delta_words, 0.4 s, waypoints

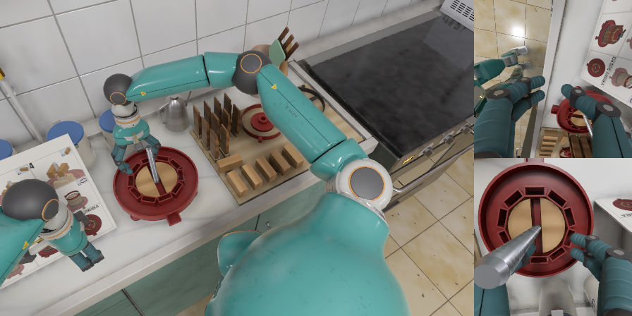R -220 781 536, 4 99 -16, -87 -5 -50, 49, tips 0 -34 145, 12 32 146, -12 33 146. L -269 702 261, 4 100 8, -64 -4 77, 22, tips 0 20 145, 12 -19 147, -12 -19 146. Base. Camera 924, 5 81 58, 100 -6 0

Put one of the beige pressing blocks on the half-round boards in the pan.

R right 32 up 15 away 54 ccw 1 close 15t500512498i500492499m500491499 L right 1 tipaway 0 open 1t500500500i500499501m500499501 B499500500
